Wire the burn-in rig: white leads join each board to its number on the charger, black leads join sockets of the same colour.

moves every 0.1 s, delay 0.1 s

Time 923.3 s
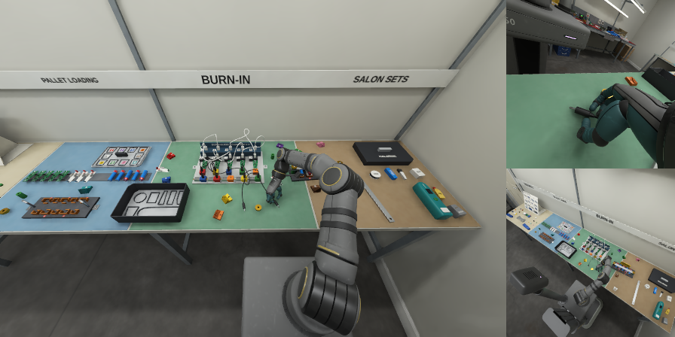C547 R527672358520594473420500441009t514524590i514555592m506536562e561592324 E500548

R501503500
hold
R501500500
hold
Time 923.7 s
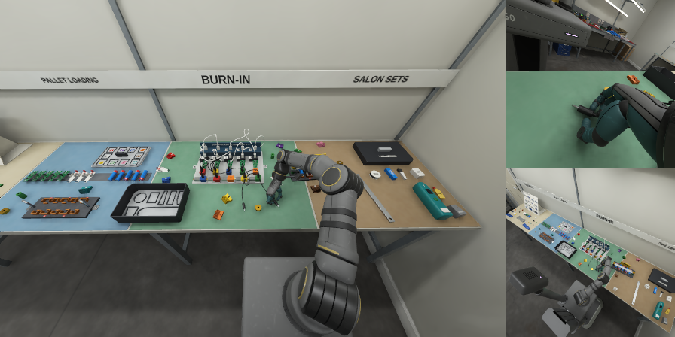C547 R527673358520594473419500441009t514524590i514555592m506536562e561593324 E500548

hold
hold
hold
R499499500
hold
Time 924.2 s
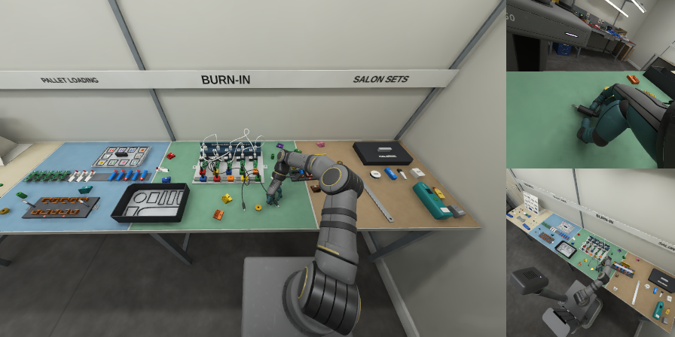C547 R527674358520594473419500441009t514524590i514555592m506536562e561593324 E500548

hold
hold
R499500497t500502500i500497500
R498500495t500505500i501494500
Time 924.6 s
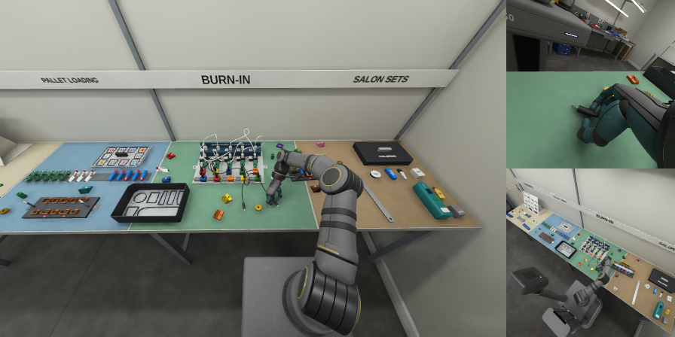C547 R527673358520594473419500441009t514524590i514555592m506536562e561593324 E500548

hold
Ri501494500
Rt500499500i500494500
Rt501502498i501495497m500500499
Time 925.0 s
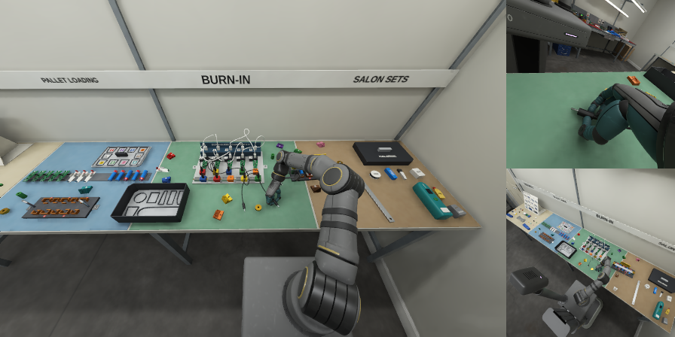C547 R526674356520594473419500441002t514528591i515549593m506536562e561592324 E500548

Rt501508495i502491493m500500497
Rt502514492i503488490
Ri502489493m500500497
R501498500t502515493i503487493m500500497
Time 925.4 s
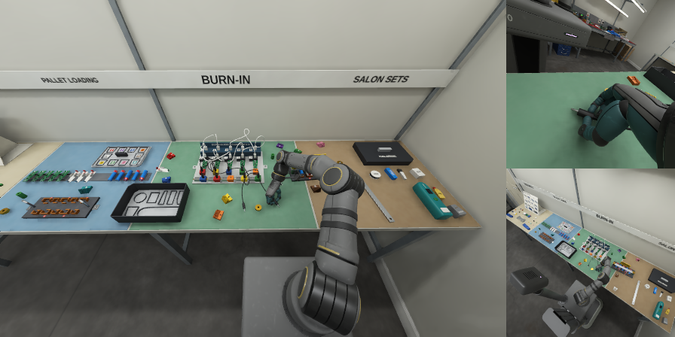C547 R526674356520594473419500441001t515527590i516546591m506536560e561592324 E500548

R501490500
R501479499501500501500i502487492m500500497
R501466499505501503500t501515492
R501456499510502506500
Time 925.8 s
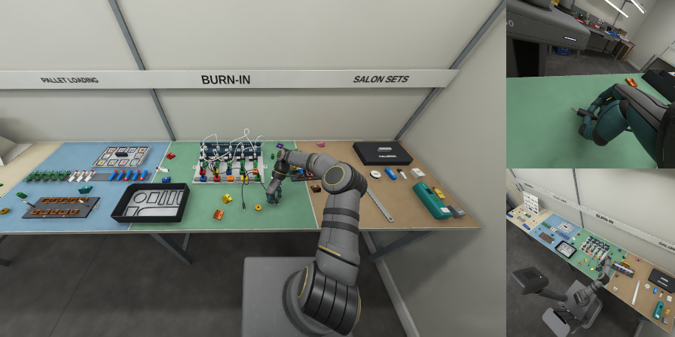C547 R526669356520594473419500441001t515528590i516547592m506536556e561590323 E500548

R499448503514503509500m500500498
R496447509516503511500
R490453520517503511500
R485462531517503511500m500501499
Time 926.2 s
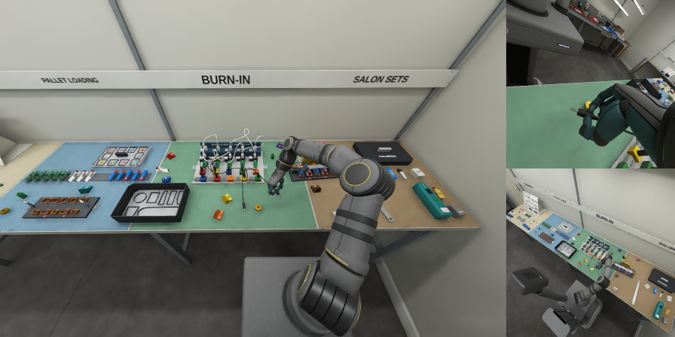C547 R525652359509599490417502444001t514528590i516547592m506536554e566577314 E500548

R480473541517504511500
R478483547518504512500
R476489549518504512500
R476493549518503512500
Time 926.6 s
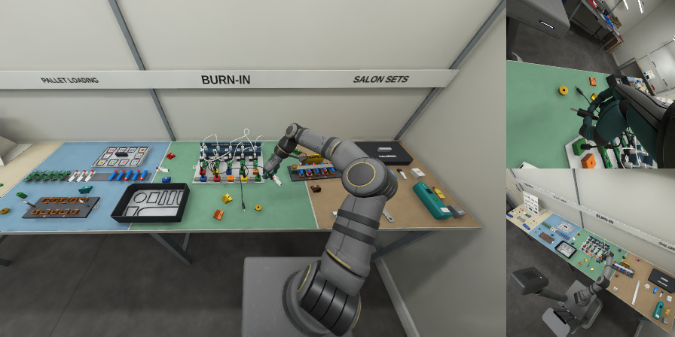C547 R518642374495599511415502448001t514528590i516547592m506537553e566575313 E500548

R476495549518504511500
R476499549518504511500
R476508549517504510500
R477518546515503509500
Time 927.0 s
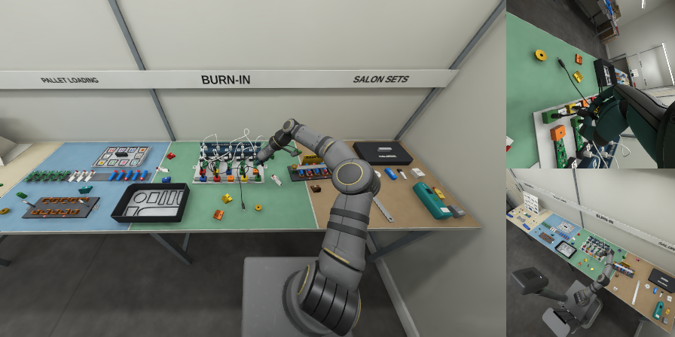C547 R508641392483593533412501452001t514528590i516547592m506537553e563581318 E500548

R482530538510502506500
R486537528
R492536517
R496530509
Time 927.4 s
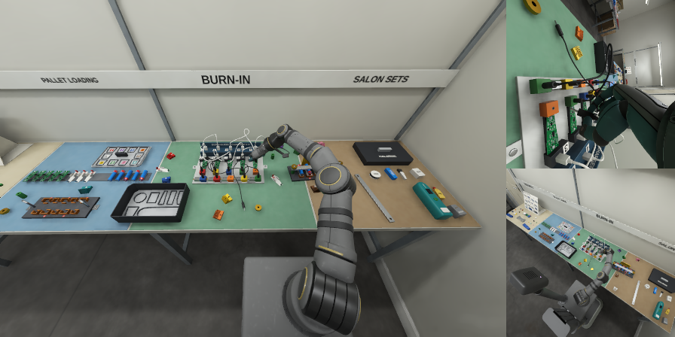C547 R502651405477588543411500454001t514528590i516547592m506537553e558593325 E500548

R499521503t503515491
R500514501
R500508500
hold
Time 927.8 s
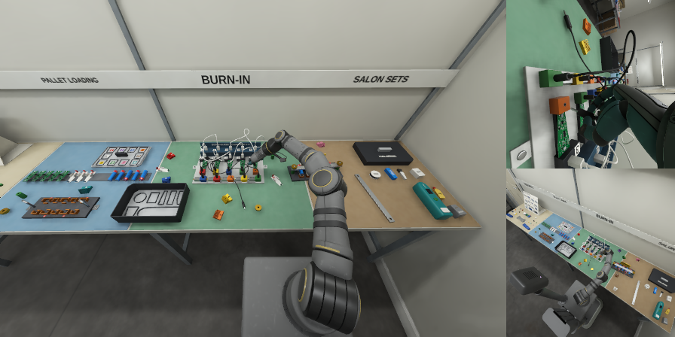C547 R501658407478587543411500454001t514528590i516547592m506537553e555599328 E500548

hold
hold
hold
R501500498505500503500
R502500495509500507500
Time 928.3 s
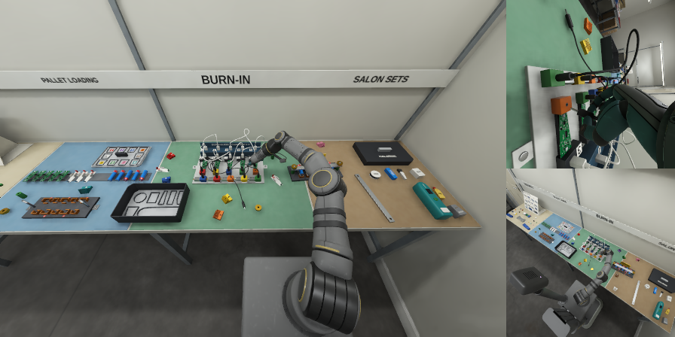C547 R501659407478587543411500454001t514528590i516547592m506537553e555600328 E500548

R504500493513500510500
R504499493514500510500
R504500493514500510500
R503500493514500510500
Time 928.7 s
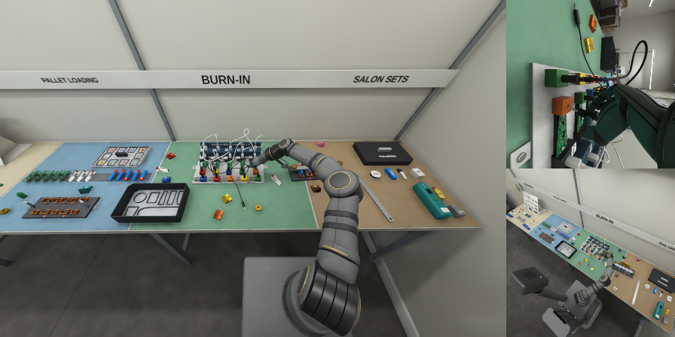C547 R502659405469577556411498454001t514528590i516547592m506537553e565599324 E500548

R504501493514500511500
R503500494513500510500i502485490
R503501496509500507500
R501502498
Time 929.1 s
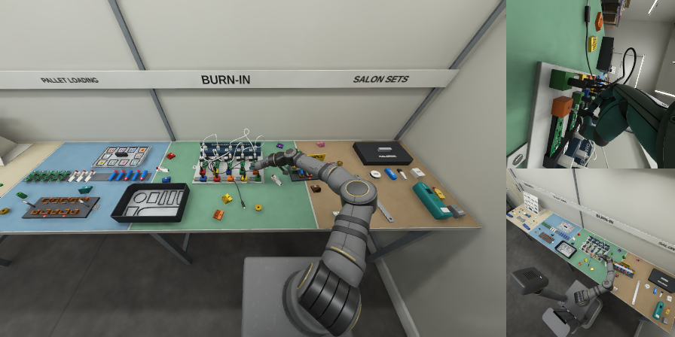C547 R502658403460562568412494453001t514528590i516547592m506537553e576603320 E500548

hold
hold
hold
hold
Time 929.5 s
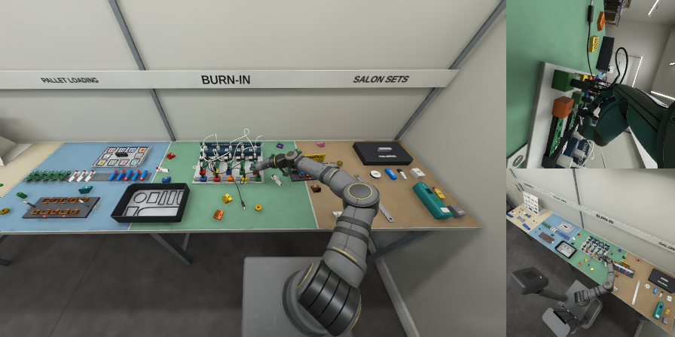C547 R502659403459560569412494453001t514528590i516547592m506537553e578605318 E500548

hold
R500499501501500500500
R500501501
R500503501
R500505500
R501504499
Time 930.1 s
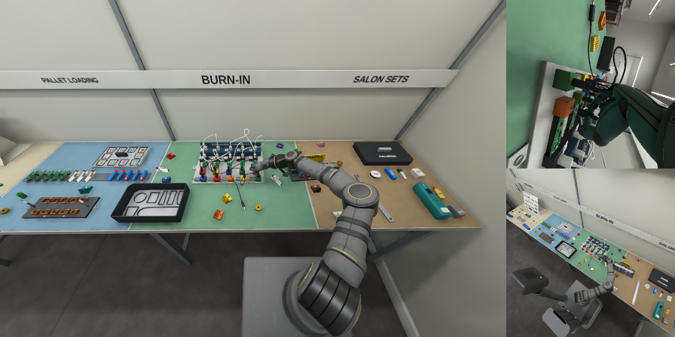C547 R502659403459559569412494453001t514528590i516547592m506537553e578606319 E500548

R501504499
R502505499
R501506499
R501507500
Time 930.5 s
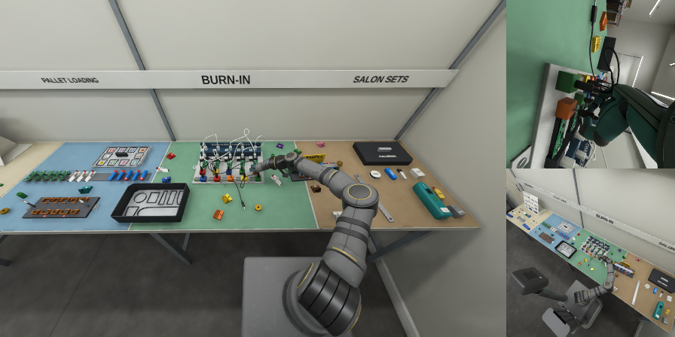C547 R502661403459559569412494453001t514528590i516547592m506537553e578607319 E500548

R501507500
R501507501
hold
hold
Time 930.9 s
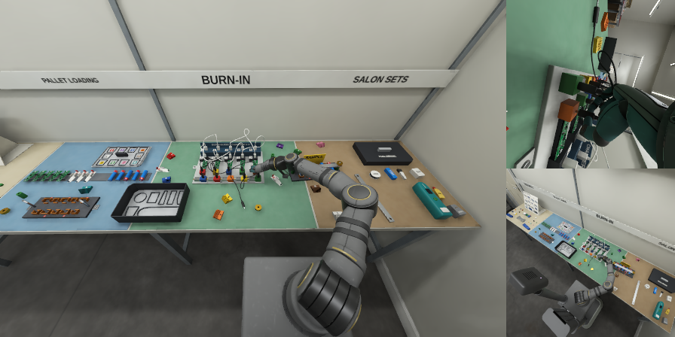C547 R502662403459559569412494453001t513528590i516547592m506537553e578607319 E500548

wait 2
R501505501t504519489i503482487
R501506501t506526481i506476478
R501507501t506528479i506474476
R501508502
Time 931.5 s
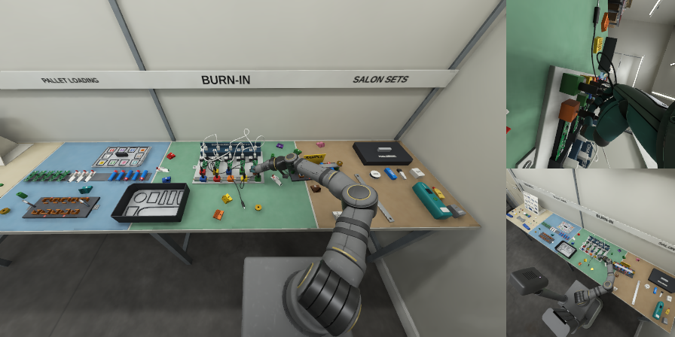C547 R503662403459559569412494453001t513528590i516547592m506537553e578608319 E500548

R501509502i507474475
hold
R501509502
hold
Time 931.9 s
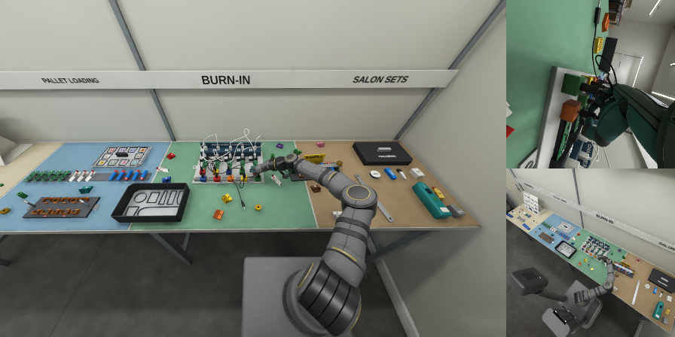C547 R503663403459559569412494453000t511530590i515547592m506537553e578608319 E500548

hold
R500505501t504515491i504484489
R500502501t501500500i500499500
R501500501t501499500i500501500
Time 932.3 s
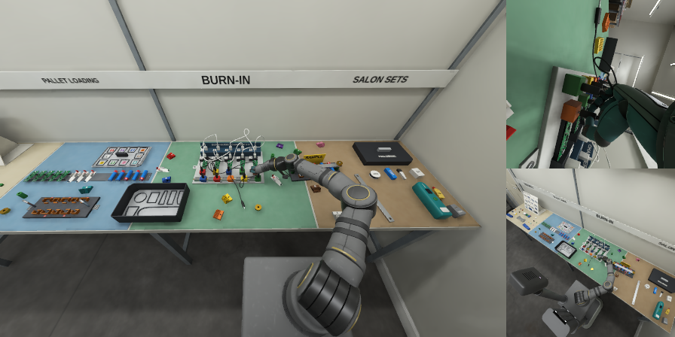C547 R503663403459560569412494453000t511530590i515547592m506537553e578608319 E500548

R501497501t501498500i500502500
R500495501t501498500i500502500
R500493501t500498500i500502500
R500492500t501495500i499506499m500499503
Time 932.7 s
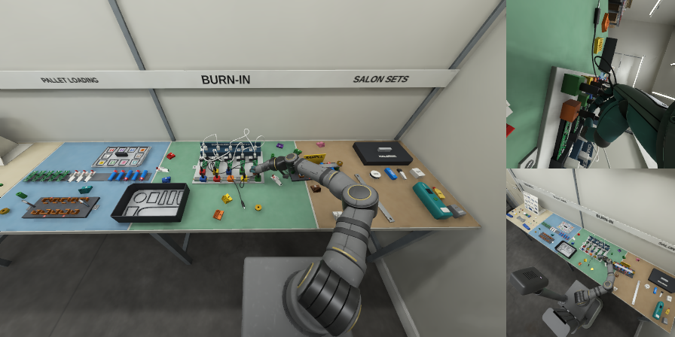C547 R503662402459560569412494453004t512527590i515550592m506537553e578607318 E500548

R500491500t502496500i499505499m500500505
R500491499t502499500m500500505
R500493500i500501500m500500505
Rt501501500m500500504
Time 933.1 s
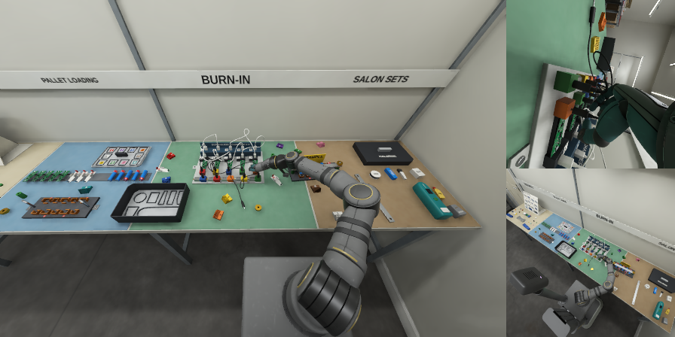C547 R503659402459559569412494453010t513523590i514555592m506537558e578606318 E500548

hold
Rm500500502
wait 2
R499499500t501504500i501495500
R498499501
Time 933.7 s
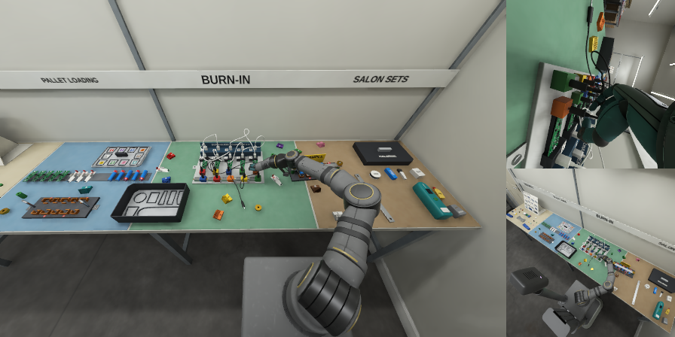C547 R503658402459559569412494453009t514524590i515555592m506537562e578605318 E500548

Ri500495500
Rt500502500i500495500
Ri501495500
Rt500502500i501495500
